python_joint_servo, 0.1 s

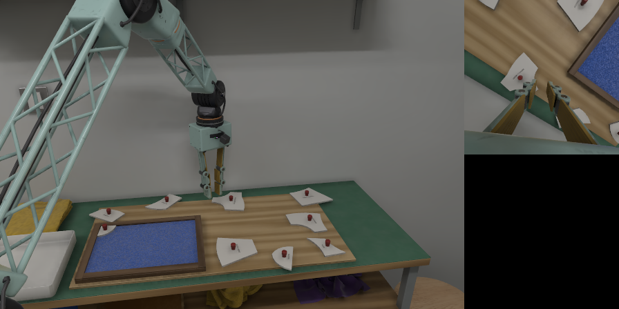R joints 32 40 93 -2 48 -57, 721 -443 79, -3 -1 -100, -44 90 1, 30. Torso joints 12. Base. Camera -423 -347 691, 91 -13 -39, -15 -99 -1
arm.servo_j([0.560, 0.704, 1.622, -0.028, 0.838, -0.993])
arm.gripper.move(0.030)
torso.move(0.012)
base.move(0.000, 0.000, 0.000)

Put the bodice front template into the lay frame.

arm.servo_j([0.605, 0.752, 1.535, -0.011, 0.851, -1.059])
